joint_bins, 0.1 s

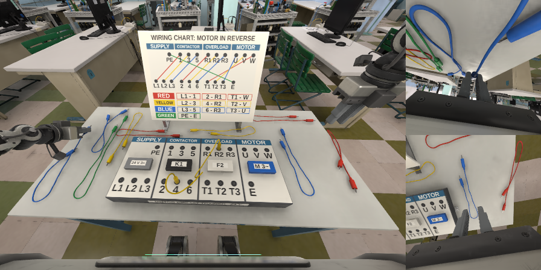R joints 60 70 -44 101 -97 109 -155, 411 -399 216, 0 0 -100, 1 -100 0, 21. L joints 67 76 -102 74 -56 9 -34, 527 529 43, 75 -4 -66, 5 100 0, 12. Torso joints 426. Base. Head 0 50. Camera 117 0 494, 64 0 -77, 0 -100 0

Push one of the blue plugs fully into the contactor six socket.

128 128 128 128 128 128 128 50 151 131 111 137 97 137 161 1 128 128 128 128 128 128
